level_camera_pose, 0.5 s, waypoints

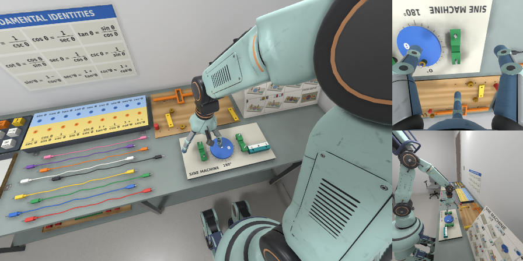R 17 540 316, -6 100 -3, -95 -5 31, 142, tips 0 -81 147, 70 41 147, -70 41 147. Base. Camera 635, 0 84 55, 100 0 0
R504635329494600497405495531142t500500500i500500500m500500500 B500500500

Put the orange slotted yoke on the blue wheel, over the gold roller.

R504634332494600497405495531123t500512500i490494500m510494500
